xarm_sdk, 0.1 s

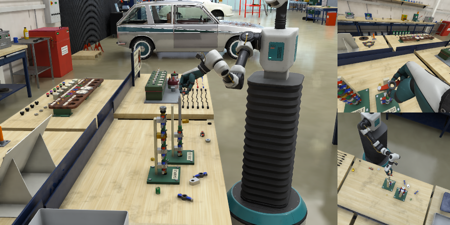R 617 -365 1117, 48 -14 -87, -29 -96 0, 11, tips 16 27 124, 15 61 126, 6 45 63, -10 44 56, -22 42 51. Base. Camera 2194 287 1587, -86 -40 -32, -42 91 -1
arm.set_servo_cartesian([617.1, -364.7, 1116.5, -179.7, -29.8, -16.9])
arm.set_gripper_position(102)
arm.move_thumb(15.6, 26.8, 124.3)
arm.move_index(15.4, 61.3, 125.6)
arm.move_middle(6.3, 45.3, 63.0)
arm.move_ring(-9.8, 43.5, 56.0)
arm.move_little(-22.2, 41.7, 51.0)
base.move(0.0, 0.0, 0.0)

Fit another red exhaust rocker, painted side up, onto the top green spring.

arm.set_servo_cartesian([624.1, -380.3, 1115.5, -180.0, -30.1, -16.2])
arm.set_gripper_position(0)
arm.move_thumb(17.1, 38.6, 121.2)
arm.move_index(17.3, 49.7, 121.9)
arm.move_middle(6.3, 45.3, 62.9)
arm.move_ring(-9.9, 42.8, 56.5)
arm.move_little(-21.7, 41.9, 51.7)
base.move(0.2, 0.0, 0.0)
